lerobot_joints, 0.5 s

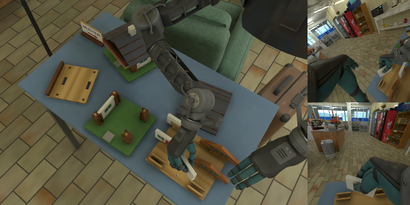R joints 71 36 -81 104 33 -65 109, 615 -38 126, 20 48 -85, 92 -38 0, 9, tips 15 33 125, 21 56 126, 4 58 125, -13 56 122. L joints 68 33 -43 104 59 -90 28, 577 103 307, 3 -8 -100, -90 44 -6, 96, tips 15 12 123, 21 -106 124, 4 -106 125, -13 -107 122. Torso joints 328. Base. Camera 878 12 960, -41 -28 -87, -58 82 1
{"right_j1.pos": 70.7, "right_j2.pos": 35.9, "right_j3.pos": -81.2, "right_j4.pos": 103.6, "right_j5.pos": 33.4, "right_j6.pos": -65.4, "right_j7.pos": 108.6, "right_grip.pos": 9, "right_thumb_x.pos": 14.7, "right_thumb_y.pos": 33.1, "right_thumb_z.pos": 124.9, "right_index_x.pos": 20.9, "right_index_y.pos": 56.4, "right_index_z.pos": 126.0, "right_middle_x.pos": 4.0, "right_middle_y.pos": 57.7, "right_middle_z.pos": 125.0, "right_ring_x.pos": -13.1, "right_ring_y.pos": 56.5, "right_ring_z.pos": 122.1, "left_j1.pos": 68.1, "left_j2.pos": 33.1, "left_j3.pos": -43.2, "left_j4.pos": 103.8, "left_j5.pos": 59.4, "left_j6.pos": -89.6, "left_j7.pos": 27.9, "left_grip.pos": 100, "left_thumb_x.pos": 15.0, "left_thumb_y.pos": 12.0, "left_thumb_z.pos": 123.1, "left_index_x.pos": 21.1, "left_index_y.pos": -105.6, "left_index_z.pos": 124.2, "left_middle_x.pos": 4.0, "left_middle_y.pos": -106.2, "left_middle_z.pos": 125.3, "left_ring_x.pos": -12.6, "left_ring_y.pos": -106.9, "left_ring_z.pos": 121.5, "t1.pos": 327.6, "forward.pos": 0.0, "left.pos": 0.0, "turn_left.pos": 0.0}

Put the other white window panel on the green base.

{"right_j1.pos": 70.0, "right_j2.pos": 44.9, "right_j3.pos": -79.4, "right_j4.pos": 113.4, "right_j5.pos": 29.0, "right_j6.pos": -81.3, "right_j7.pos": 125.4, "right_grip.pos": 0, "right_thumb_x.pos": 14.9, "right_thumb_y.pos": 39.4, "right_thumb_z.pos": 123.3, "right_index_x.pos": 20.7, "right_index_y.pos": 52.3, "right_index_z.pos": 124.7, "right_middle_x.pos": 4.0, "right_middle_y.pos": 57.2, "right_middle_z.pos": 124.8, "right_ring_x.pos": -12.8, "right_ring_y.pos": 54.8, "right_ring_z.pos": 121.4, "left_j1.pos": 68.2, "left_j2.pos": 33.1, "left_j3.pos": -43.2, "left_j4.pos": 103.8, "left_j5.pos": 59.3, "left_j6.pos": -89.7, "left_j7.pos": 27.9, "left_grip.pos": 100, "left_thumb_x.pos": 15.0, "left_thumb_y.pos": 11.9, "left_thumb_z.pos": 123.1, "left_index_x.pos": 21.1, "left_index_y.pos": -105.6, "left_index_z.pos": 124.3, "left_middle_x.pos": 4.0, "left_middle_y.pos": -106.2, "left_middle_z.pos": 125.3, "left_ring_x.pos": -12.6, "left_ring_y.pos": -106.9, "left_ring_z.pos": 121.5, "t1.pos": 327.5, "forward.pos": -0.2, "left.pos": 0.0, "turn_left.pos": 0.0}
